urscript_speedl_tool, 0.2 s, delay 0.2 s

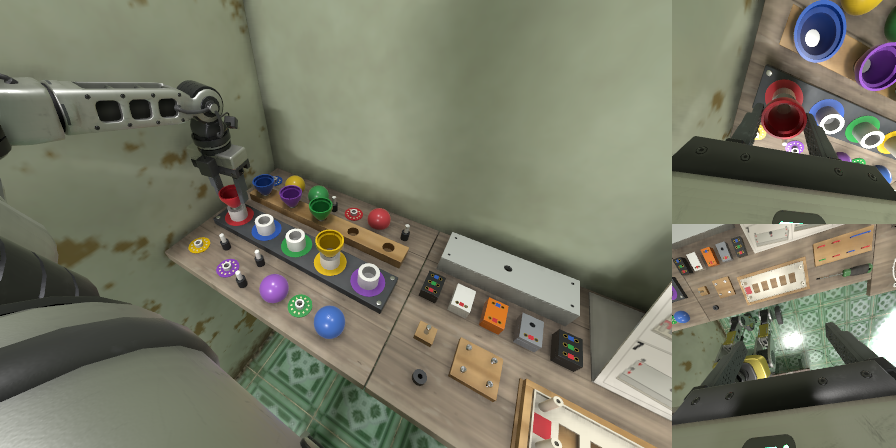R 378 103 -59, 0 100 0, 84 0 -55, 110. L -242 402 490, 0 100 0, 93 0 -37, 55. Base. Head 33 46. Camera 1314, 0 72 70, 100 0 0

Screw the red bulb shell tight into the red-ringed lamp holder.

speedl(in_tool([0.000, 0.000, 0.000, 0.00, 0.00, 0.00]), a=5) # right
rq_move(0) # right
speedl(in_tool([0.000, 0.000, 0.000, 0.00, 0.00, -2.12]), a=5) # left
rq_move(93) # left
set_base([0.000, 0.000, 0.00])
set_head([0.00, 0.00])
